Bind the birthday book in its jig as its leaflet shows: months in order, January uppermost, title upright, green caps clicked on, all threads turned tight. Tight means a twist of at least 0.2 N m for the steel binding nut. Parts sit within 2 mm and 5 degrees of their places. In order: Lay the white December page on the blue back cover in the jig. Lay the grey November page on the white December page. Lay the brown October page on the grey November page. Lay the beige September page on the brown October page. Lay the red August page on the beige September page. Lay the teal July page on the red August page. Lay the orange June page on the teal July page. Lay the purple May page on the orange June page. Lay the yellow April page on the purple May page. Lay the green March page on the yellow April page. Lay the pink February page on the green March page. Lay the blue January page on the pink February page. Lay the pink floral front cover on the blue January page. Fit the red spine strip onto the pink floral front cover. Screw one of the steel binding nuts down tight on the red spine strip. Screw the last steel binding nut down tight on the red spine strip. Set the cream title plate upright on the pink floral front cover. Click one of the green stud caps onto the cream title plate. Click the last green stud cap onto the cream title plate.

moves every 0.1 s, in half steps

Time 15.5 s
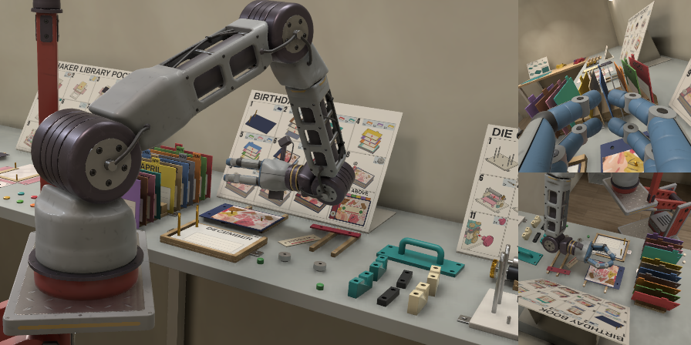C515 R490605641413508549550526583007t518489646i518512647m482511646r482489647e508522574

R434528566545494484500
R444526545531496489500
R470514520515500494500
hold
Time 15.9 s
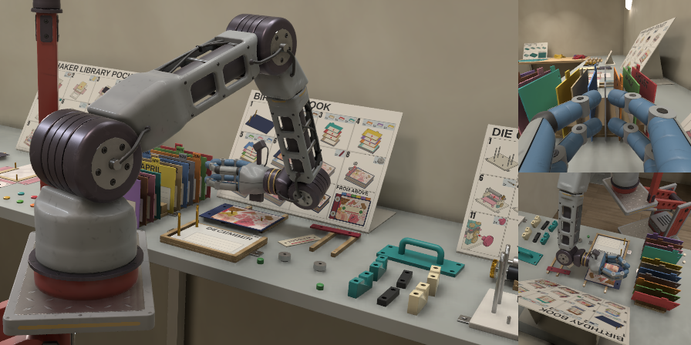C515 R479609651412504548548501588007t518489646i518512647m482511646r482489647e502528582

hold
hold
R466506521
R434512538
